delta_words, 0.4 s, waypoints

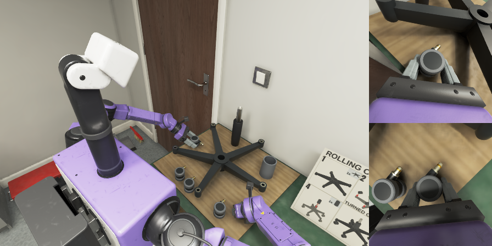R 214 874 504, -2 88 47, 100 0 5, 53. L 35 874 935, 76 62 -19, -24 0 -97, 52. Base. Camera 904, -2 62 79, 100 3 0

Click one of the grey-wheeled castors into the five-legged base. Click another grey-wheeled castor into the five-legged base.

R right 4 up 26 tipaway 0 close 10 L right 2 up 21 away 1 tipaway 1 close 10 B500500500
